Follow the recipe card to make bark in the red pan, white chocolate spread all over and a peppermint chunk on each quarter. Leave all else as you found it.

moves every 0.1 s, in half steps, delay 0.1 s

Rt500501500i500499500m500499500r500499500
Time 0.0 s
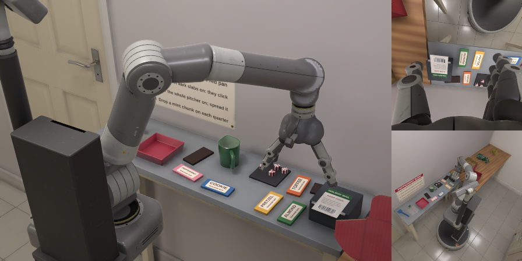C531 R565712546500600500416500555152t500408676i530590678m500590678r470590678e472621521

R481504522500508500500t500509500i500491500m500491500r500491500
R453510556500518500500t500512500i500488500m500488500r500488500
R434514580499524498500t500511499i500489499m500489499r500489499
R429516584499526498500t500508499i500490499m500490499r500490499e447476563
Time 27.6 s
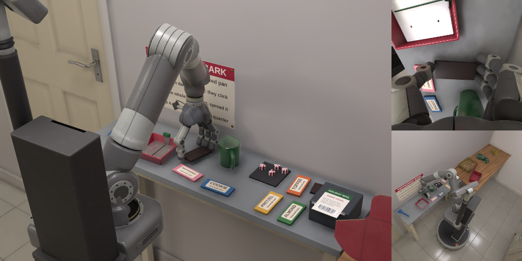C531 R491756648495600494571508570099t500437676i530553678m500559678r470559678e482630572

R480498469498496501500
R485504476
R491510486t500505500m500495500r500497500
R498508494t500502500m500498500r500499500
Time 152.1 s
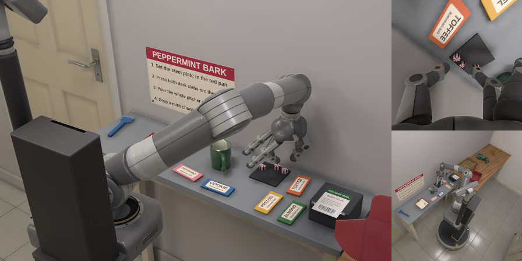C531 R566746614498598517401500487031t500472676i530625657m500526678r470625657e514653523

R500548500
R500546500
R500530500
R498514501
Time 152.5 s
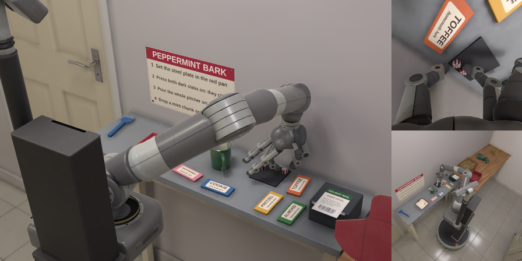C531 R566755614498598517401500487031t500472676i530625657m500526678r470625657e517656523

hold
hold
Rt500504500m500495500
Rt500512500m500488500
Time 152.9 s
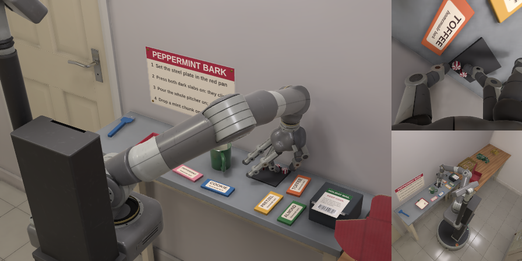C531 R566756614498598517401500487031t500472676i530625657m500526678r470625657e517656523

Rt500503499i500498501m500495498r500498501
Rt500502500i500499500m500497500r500499500
Rt500502499m500497499
Rt500505499i500498502m500492498r500498502
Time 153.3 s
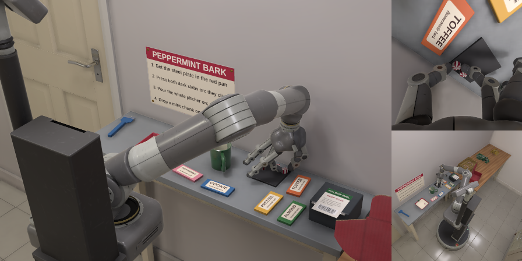C531 R566756614498598517401500487019t500477676i530623658m500520678r470623658e517656523

Rt500508498i500497503m500488496r500496503
Rt500508498i500493506m500488496r500493506
Ri500492506r500492506
Ri500492506r500492506
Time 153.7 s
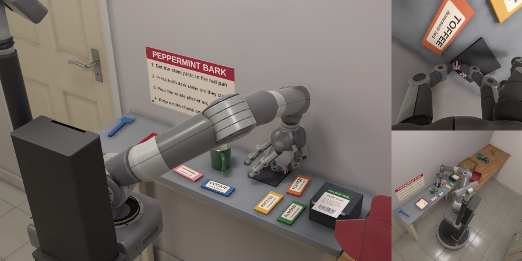C531 R566756614498598517401500487016t500479676i530619661m500518678r470618661e517656523

Ri500492505r500492505
Ri500492505r500492505
Ri500492505r500492505
R498494501i500493504r500494504
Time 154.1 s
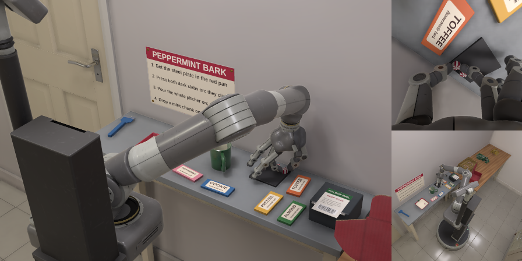C531 R566756614498598517401500487015t500479676i530609668m500518678r470609668e517656523

R493470503500504500500i500493504r500494504
R481442507500510500500i500493504r500494504
R460428517500520500500r500493504e465454503
R441428526500530500500i500494503r500493504e455448506
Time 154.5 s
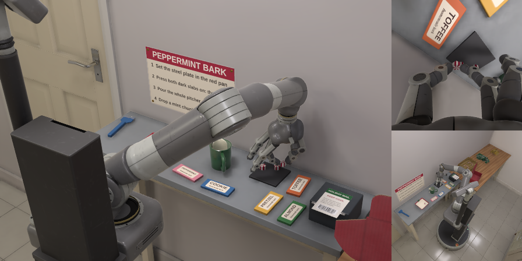C531 R563747615499598518400500493015t500479676i530600673m500518678r470601673e514652523

R428436531498534501500i500495503r500494503e451444512
R423446533498536501500
R418466537501534502500
R413482541501534502500
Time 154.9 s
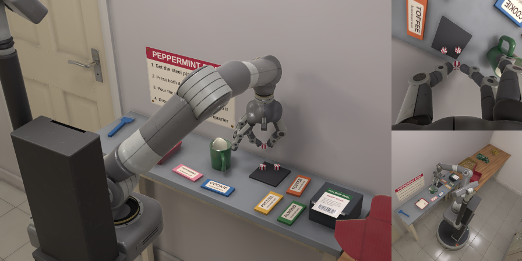C531 R547734622504599517402501520015t500479676i530595676m500518678r470595676e503640525

R408492541500534500500
R405496542500534500500
R405498542501534502500e458470537
R407500541501534502500e461474538
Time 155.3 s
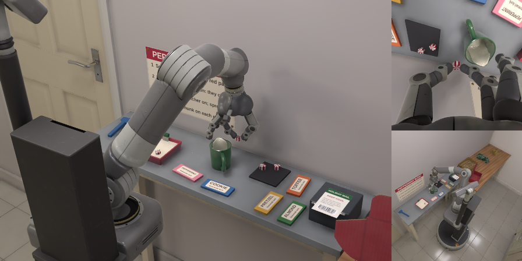C531 R527732632509598515411501545015t500479676i530595676m500518678r470595676e492630533

R407500543501534502500
R405500544501534502500
R407500541500534500500
R408500541500534500500
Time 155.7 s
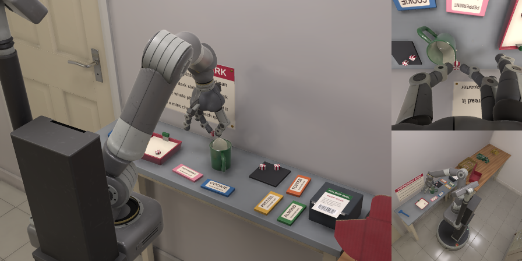C531 R506733641512598513426500567015t500479676i530595676m500518678r470595676e482624543

R405498542501534502500
R407500541501534502500e477496547
R407502541500534500500e484502549
R407504543501534502500e488506554
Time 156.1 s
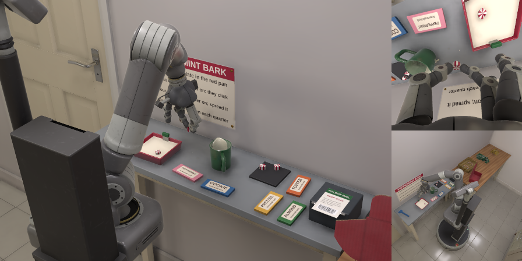C531 R485733650515598509447501585015t500479676i530595676m500518678r470594676e474621554

R413514541501532502500e494510558
R416526538501532502500e499516565
R422542536502534499500e501524572
R425554534502534499500
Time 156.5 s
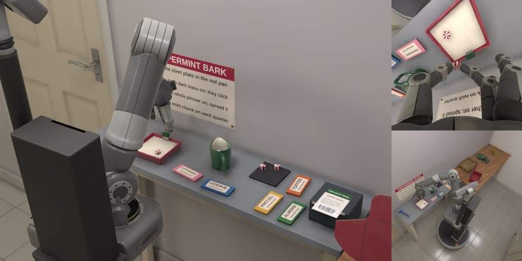C531 R466737659517598505470500595015t500479676i530595676m500518678r470594676e472623568

R441556526501526502500
R463554516501516502500
R483542506
R496528501t500506498m500491497
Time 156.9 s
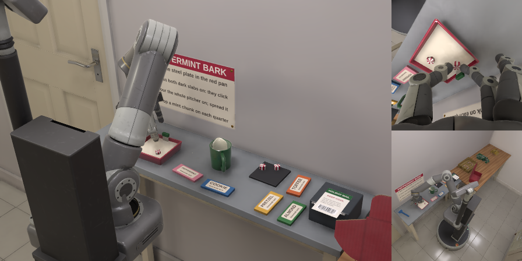C531 R455749664517598501487501599015t500479676i530595676m500518678r470594676e472630583

R502514499t500502499m500497499
Rt500499500m500501500
R500500500t500498500m500502500
Rt500497500m500503500
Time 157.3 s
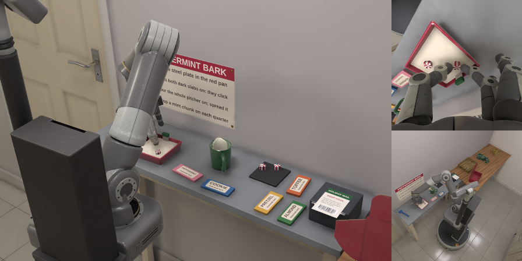C531 R455752664517599502487500599018t500478676i530595676m500519678r470594676e473631585

Rt500496500m500504500
Rt500496500i500513493m500504500r500514493
Ri500519489m500503500r500517491
R502496499t500497500i500519488m500503500r500517490
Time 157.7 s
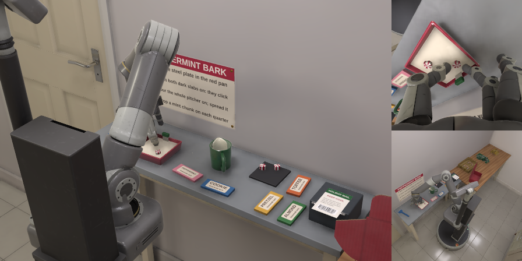C531 R455752664517599502487500599026t500474676i530601673m500523678r470602673e473631585

R509474495500498500500i500516489r500515490
R522446490500494500500i500512491r500513490
R544432481500490500500i500508494r500510492
R563434474500484500500i500504496e497470430
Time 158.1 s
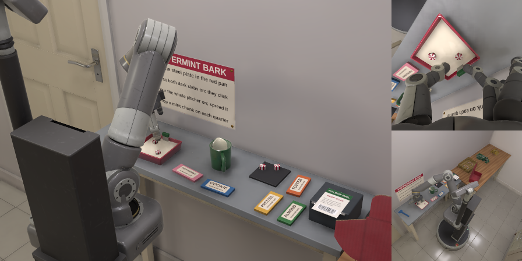C531 R458744663517599503483500599030t500472676i530621660m500526678r470620661e472628580

R577446467500480500500i500502498r500503497e501474429
R585460464499480498500e500480436
R588476463497482499500
R592490461498482501500r500504497
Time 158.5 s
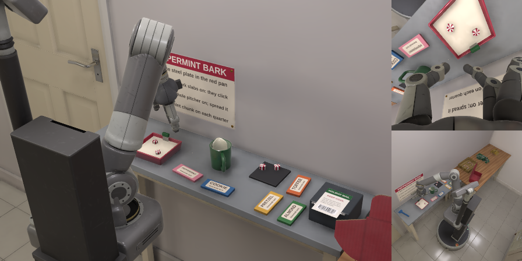C531 R476733655517598506469500595031t500472676i530621660m500526678r470622660e471622564

R594498460500482500500
R594500460500482500500r500503497
R592500461499482498500e523502464
R594500460499482498500
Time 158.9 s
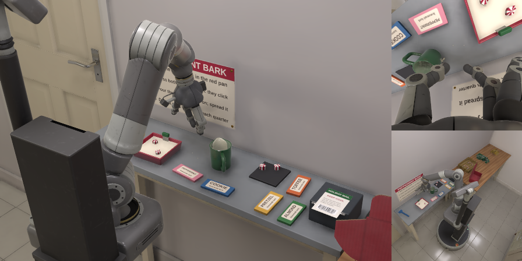C531 R496732647515599508456499590031t500472676i530621660m500526678r470625656e473621554

R594500460500482500500
R594500460500482500500
R594500460499482498500
R594500460499482498500
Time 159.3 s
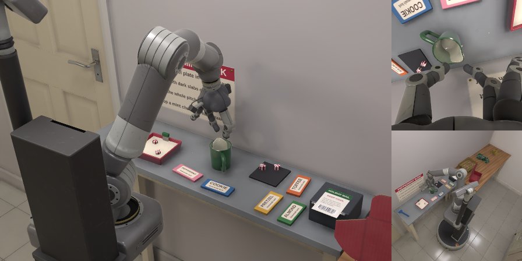C531 R517732638514599510443499582031t500472676i530621660m500526678r470625657e479622546

R592500461499482498500e541522467
R594500460499482498500
R594500460500482500500
R592502461500480500500
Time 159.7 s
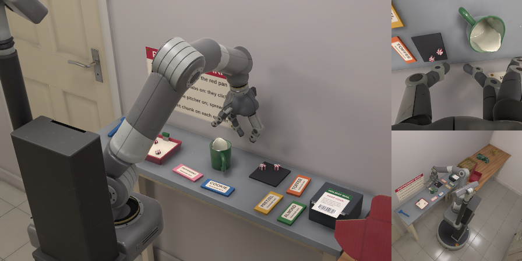C531 R538732629512598512432500573031t500472676i530621660m500526678r470625657e488627539

R592512461499480498500
R587522465499480498500
R561542475500480500500
R533558485499482498500e542538486
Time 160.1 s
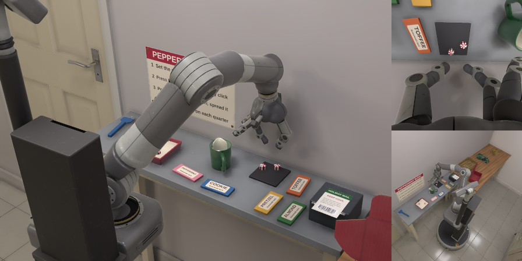C531 R558736621510599514421500561031t500472676i530621660m500526678r470625657e498634533

R513550495499488498500
R502534499501494497500
R498518501
R500506500500500500500
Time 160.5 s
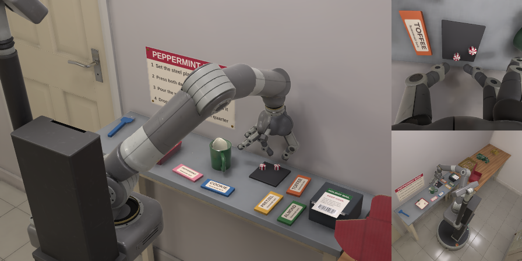C531 R561746619510598515416500554031t500472676i530621660m500526678r470625657e505641532

hold
hold
hold
R498526501
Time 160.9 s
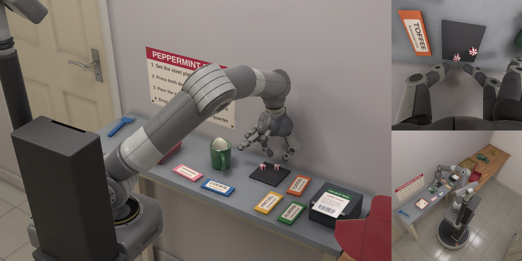C531 R561746620509598515416500554031t500472676i530621660m500526678r470625657e506641532

R500548500
R500546500
R500530500
R498514501
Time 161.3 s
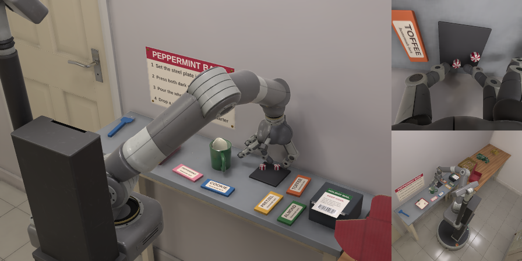C531 R561755620509599514416500554031t500472676i530621660m500526678r470625657e508644533

hold
hold
Rt500504500m500495500
Rt500512500m500489500
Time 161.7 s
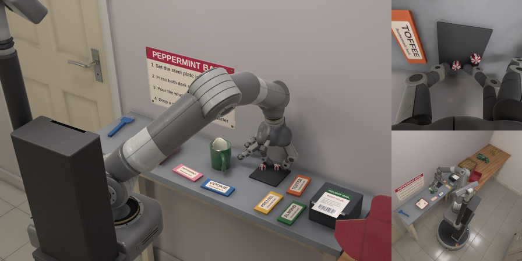C531 R560756620509598515416500554031t500472676i530621660m500526678r470625657e509644533

Rt500503499i500503497m500495498r500498502
Rt500502500i500504497m500497500r500500501
Rt500502499m500496499
Rt500506498i500502498m500492498r500498502
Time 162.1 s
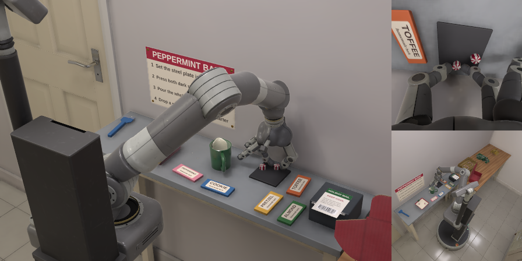C531 R560756620509598515416500554020t500477676i530622659m500520678r470625657e509644533

Rt500508498i500495504m500488496r500493506
Rt500508498i500493506m500488496r500490508
Ri500492506r500491507
Ri500492506r500492506
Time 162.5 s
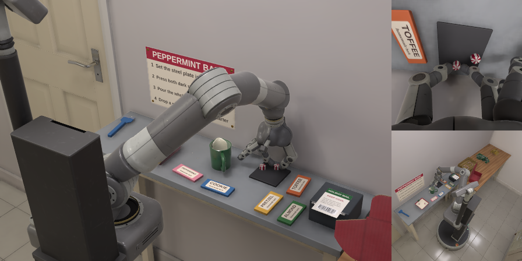C531 R560756620509598515416500554016t500478676i530618662m500518678r470617664e509644533

Ri500492506r500492505
Ri500492505r500492505
Ri500492505r500492505
R499496498i500492505r500492505
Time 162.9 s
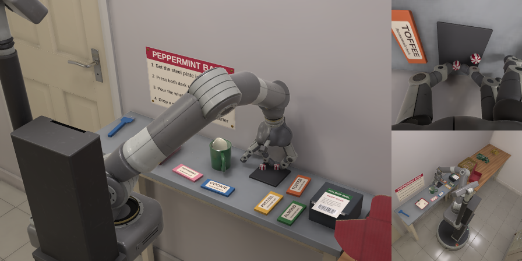C531 R560756620509598515416500554016t500478676i530608670m500518678r470607670e509644533

R498472494500504500500i500492504
R492444490500512500500
R484436480500522500500
R477442472500532500500i500495502
